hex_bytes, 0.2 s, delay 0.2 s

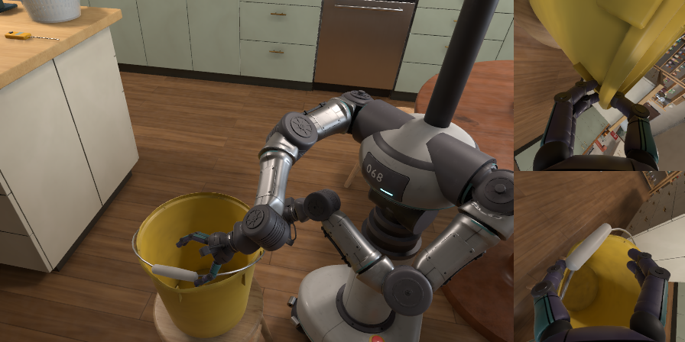R -115 557 431, -80 60 6, -41 -61 68, 66, tips 0 -42 96, 8 35 97, -8 35 97. L 14 627 595, -76 60 25, -65 -72 -25, 4, tips 0 11 96, 8 -7 97, -8 -2 95. Camera 1327, 1 62 78, 100 -2 0

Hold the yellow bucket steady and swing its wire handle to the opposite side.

7C98D278980579699E7D48008227ED8007E27FC8007E27FC800800800800800800FFF8007E57F180080D7F280080C7F3
